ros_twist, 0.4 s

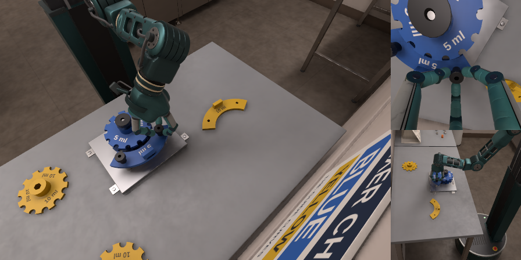R 508 -85 99, 0 1 -100, 11 99 1, 25, tips 0 -20 152, 18 10 152, -18 11 152. Base. Camera 811 -195 575, -42 32 -85, 65 76 -3

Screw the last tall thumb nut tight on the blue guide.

twist: {linear: {x: 0.000, y: 0.000, z: -0.001}, angular: {x: 0.01, y: -0.01, z: 1.97}}
gripper: {position: 0.025}
thumb: {thumb_x: 0.000, thumb_y: 0.001, thumb_z: 0.003}
index: {index_x: 0.003, index_y: 0.001, index_z: 0.001}
middle: {middle_x: 0.003, middle_y: -0.001, middle_z: 0.002}
cmd_vel: {linear: {x: 0.000, y: 0.000}, angular: {z: 0.000}}
